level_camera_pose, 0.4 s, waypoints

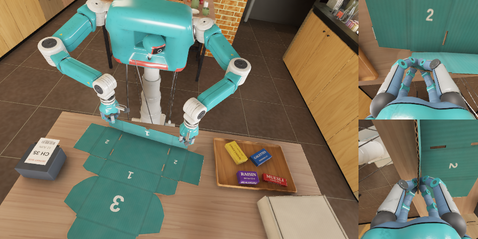R -231 729 603, -1 100 1, -90 0 -43, 1, tips 0 -6 124, 9 0 123, 0 8 124, -8 0 122. L 123 725 507, -1 100 0, -82 -1 -57, 2, tips 0 7 123, 7 0 123, 0 -8 123, -8 0 123. Base. Camera 1636, 10 75 66, 99 -13 0
R442682401499600501410500457001t500500500i500500500m500500500r500500500 L531681377499600500418499443002t500500500i500500500m500500500r500500500 B500500500

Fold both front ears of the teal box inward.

R442683401499600501410500457000t500516490i481500487m500479487r518500488 L531682377499600500418499443000t500487492i482500488m500519488r519500487
